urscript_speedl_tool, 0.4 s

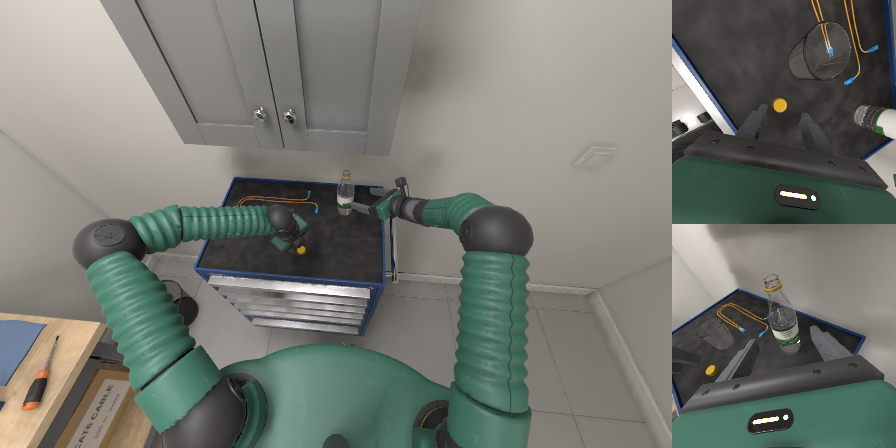R 99 686 587, -59 50 64, 74 1 68, 88. L -130 756 445, 4 95 31, 67 -25 70, 56. Base. Camera 840, 0 82 57, 100 0 0

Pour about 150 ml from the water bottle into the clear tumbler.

speedl(in_tool([-0.002, -0.001, 0.034, 0.00, 0.00, 0.00]), a=5) # right
rq_move(51) # right
speedl(in_tool([0.001, -0.001, 0.022, 0.11, -0.08, 0.00]), a=5) # left
rq_move(125) # left
set_base([0.000, 0.000, 0.000])
